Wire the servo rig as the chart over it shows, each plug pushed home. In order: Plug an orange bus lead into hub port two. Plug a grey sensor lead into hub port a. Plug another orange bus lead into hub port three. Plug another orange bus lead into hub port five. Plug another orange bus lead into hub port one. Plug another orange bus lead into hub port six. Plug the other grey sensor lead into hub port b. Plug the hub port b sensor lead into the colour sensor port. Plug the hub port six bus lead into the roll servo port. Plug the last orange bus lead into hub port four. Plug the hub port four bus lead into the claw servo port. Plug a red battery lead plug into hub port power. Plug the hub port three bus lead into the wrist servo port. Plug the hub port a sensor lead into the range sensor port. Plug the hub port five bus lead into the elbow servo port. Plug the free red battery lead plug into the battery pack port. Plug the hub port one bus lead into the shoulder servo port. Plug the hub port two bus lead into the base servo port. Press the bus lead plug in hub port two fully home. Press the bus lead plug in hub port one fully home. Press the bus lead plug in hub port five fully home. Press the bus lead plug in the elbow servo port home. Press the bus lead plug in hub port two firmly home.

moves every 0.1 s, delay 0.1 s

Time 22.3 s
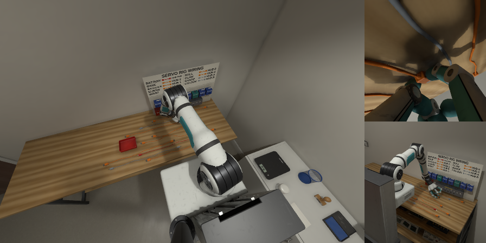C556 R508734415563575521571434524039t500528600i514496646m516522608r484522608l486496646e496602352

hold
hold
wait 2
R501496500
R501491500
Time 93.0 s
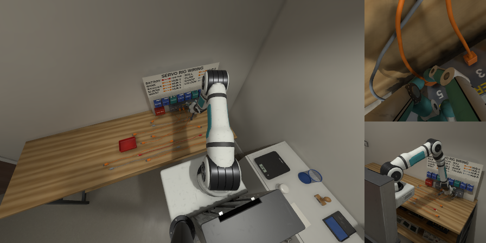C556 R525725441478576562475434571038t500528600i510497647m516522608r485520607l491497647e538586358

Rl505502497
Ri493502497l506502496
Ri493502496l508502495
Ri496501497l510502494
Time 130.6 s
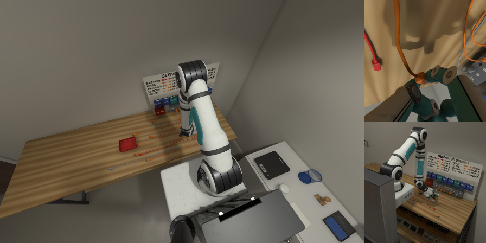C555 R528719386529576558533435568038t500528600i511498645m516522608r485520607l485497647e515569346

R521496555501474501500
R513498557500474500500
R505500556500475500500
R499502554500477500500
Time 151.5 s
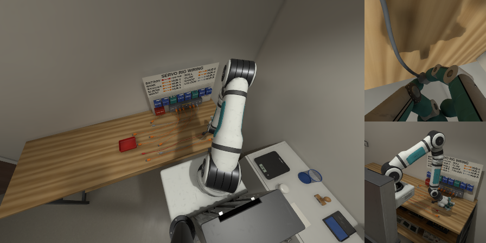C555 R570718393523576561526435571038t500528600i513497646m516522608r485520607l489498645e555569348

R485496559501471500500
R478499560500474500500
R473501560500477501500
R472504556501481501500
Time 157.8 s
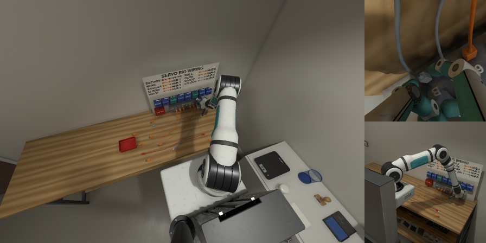C556 R548725453476573564474432569038t500528600i521494647m516522608r485520607l483494644e553593358

R502500492498501499500i497500500l501500501
Ri500501500l502501501
Ri501500500l502501501
R500499499l501501501
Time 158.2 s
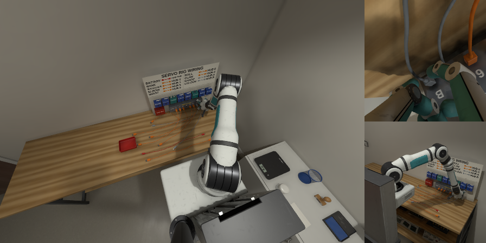C556 R549725450478575562475434571038t500528600i517495647m516522608r485520607l484495645e553591358

Rl500500501
Ri494502500l506502500
hold
hold
Ri494502499l506502499
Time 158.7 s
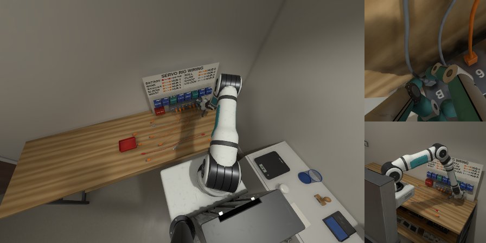C556 R549725450478575562475434571038t500528600i513496647m516522608r485520607l489496646e553591358

Rl503501500
Rl502501501
Ri496501499l503501500
Ri494502498l504501500
Ri493502498l505501499
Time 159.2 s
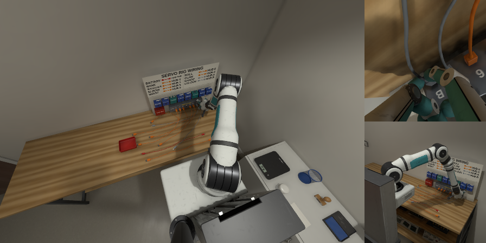C556 R549725450478575562475434571038t500528600i510497647m516522608r485520607l491497647e553591358

Ri492502497
Ri490502495l505502496
Rl503501498
hold
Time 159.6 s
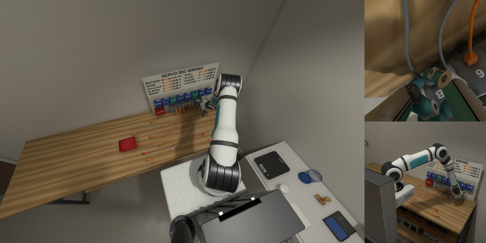C556 R549725450478575562475434571038t500528600i509497648m516522608r485520607l492497648e553591358

hold
R500499501
R499499502
R498498504500501500500
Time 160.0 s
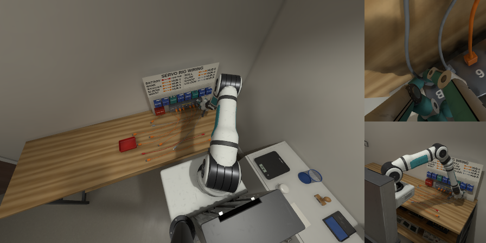C556 R549725450478575562475434571038t500528600i508497648m516522608r485520607l491497648e553591358

R497498506
R497498508
R497498509i501504499l503503497
R496498511i504508499l503506497
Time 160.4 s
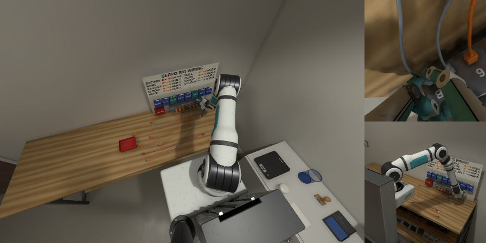C555 R549725451479576562476435572038t500528600i507494648m516522608r485520607l490494649e552592359

R496498511i505509499l504510496
R496498511i501510498l507512494
Ri497511497l508513493
R496498507i495512497l508512494
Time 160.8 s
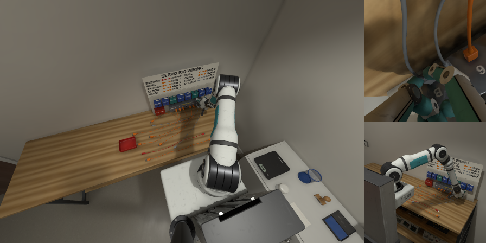C555 R548725454479576561476435572038t500528600i511494647m516522608r485520607l492495647e551593360

R496498507
hold
hold
R497498506
R497498504
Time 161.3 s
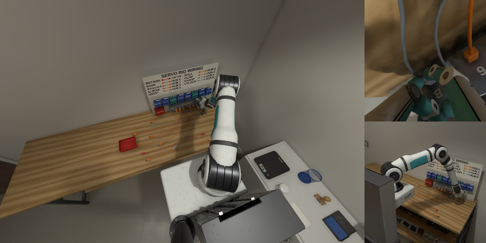C555 R548725453479576561476435572038t500528600i510495648m516522608r485520607l492496647e551593360

R498499502
R499499500
R499498499
R499498498
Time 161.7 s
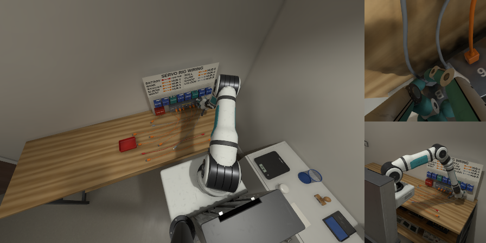C555 R549725452479576561476435572038t500528600i510498647m516522608r485520607l492500646e552592359

R499497499i495497499l501495500
Ri493494498l502491501
Ri490493497l502490501
Ri489496495l504492500
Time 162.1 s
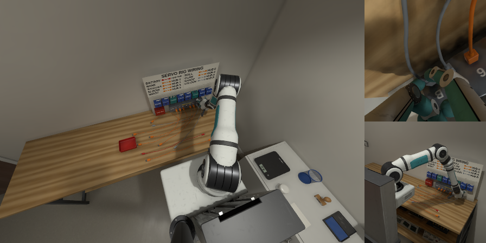C556 R549725451479576562476435572038t500528600i510496648m516522608r485520607l491497647e552592358

Ri489499494l506497498
Ri491502495l508503496
Ri503496500l505500497
Ri505495501
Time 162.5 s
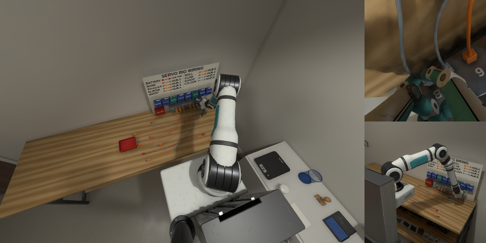C556 R549725452479575562476434571038t500528600i507494647m516522608r485520607l491491649e552592358

Ri504494500l504500498
Ri506497501l500501500
Ri502501501l498501501
Ri500503501l497501501
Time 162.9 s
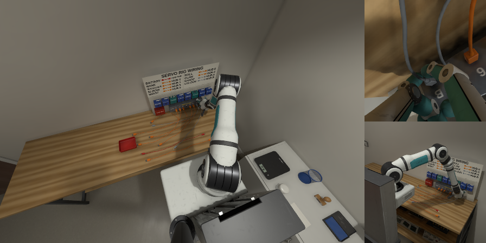C556 R549725451479576562476434572038t500528600i511489647m516522608r485520607l494491647e552592358

hold
Ri499502499l497501501
Ri501502499l496502500
Ri503502499l493502501
